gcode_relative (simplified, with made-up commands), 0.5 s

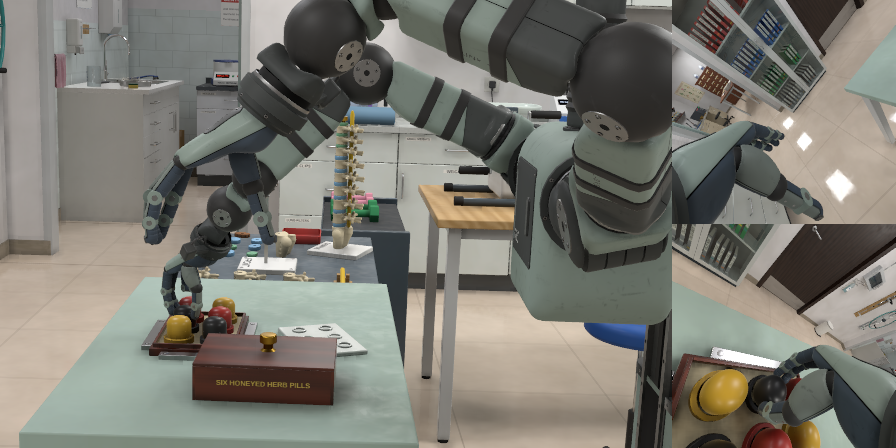R 622 -263 47, -2 -1 -100, 79 -61 -1, 34, tips 13 12 105, 20 58 106, 5 60 105, -8 34 56. L 468 377 308, 0 0 -100, -100 0 0, 81, tips 13 10 103, 18 -89 104, 3 -89 105, -11 -90 102. Base. Camera 329 1215 482, 3 -98 -19, -100 -4 3

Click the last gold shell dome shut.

T1 G91 G1 X-1.7 Y2.0 Z1.0 A0.0 B0.0 C0.0 S16.9
T1 M100 (thumb) 0.8 7.9 -1.0
T1 M100 (index) -0.4 -0.6 -1.1
T1 M100 (middle) 0.0 -5.3 -1.0
T1 M100 (ring) 0.0 -0.1 -2.8
